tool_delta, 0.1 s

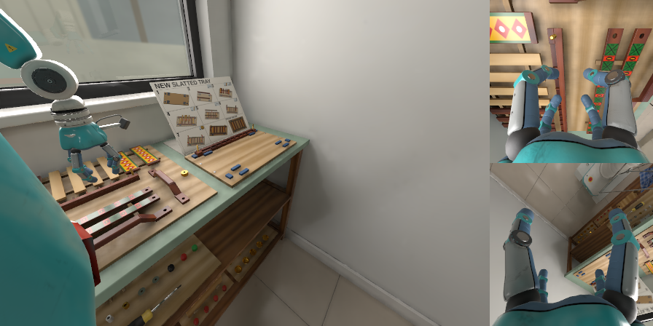R 291 -62 144, 0 100 0, -74 0 67, 126, tips 0 -73 123, 72 0 123, 0 72 123, -72 0 123. L -377 244 354, -1 100 -1, 100 1 6, 51, tips 0 32 123, 33 0 123, 0 -32 123, -32 0 123. Base. Head 42 32. Camera 333, 0 53 85, 100 0 0

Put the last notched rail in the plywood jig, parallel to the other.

R499500501 L502500500500500500499t500500500i500500500m500500500r502500500 B500500500
